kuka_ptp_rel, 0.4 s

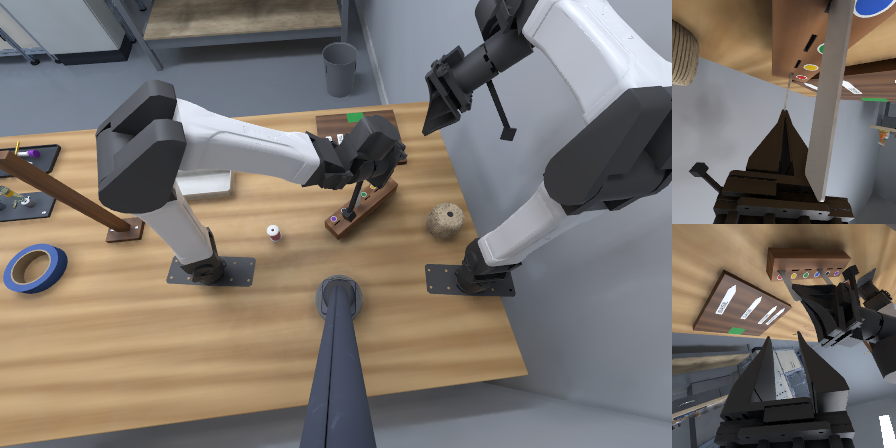R joints 9 3 87 81 51 -51, 330 -177 197, 2 64 -77, -89 35 27, 34. L joints 66 9 120 -4 107 11, 289 -105 91, 59 -60 -54, 71 70 0, 1. Camera -99 2 623, 42 2 -91, 4 -100 0

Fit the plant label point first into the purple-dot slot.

R: PTP_REL {A1 7.59, A2 -1.28, A3 -0.20, A4 0.27, A5 -3.82, A6 -6.66}
R: GRIP(31.2)
L: PTP_REL {A1 -2.53, A2 -8.62, A3 -0.33, A4 8.06, A5 -7.00, A6 -4.30}
L: GRIP(0.0)
